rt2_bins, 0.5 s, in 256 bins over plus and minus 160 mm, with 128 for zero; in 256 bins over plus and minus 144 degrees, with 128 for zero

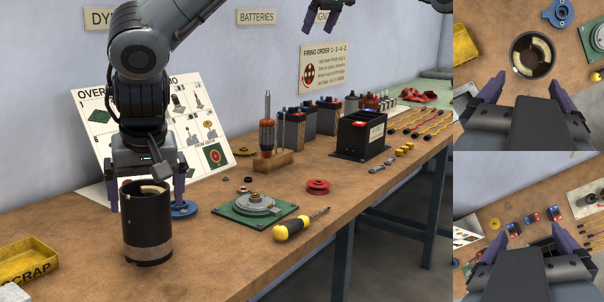R 467 -322 383, 42 -7 -91, -17 -99 0, 94. L 244 543 135, 30 -20 -93, -54 -84 1, 94. Base. Camera -309 937 427, 65 -70 -30, -73 -68 -1

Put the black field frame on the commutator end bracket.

0 128 128 128 128 128 128 0 158 109 120 128 128 128 1 128 128 128
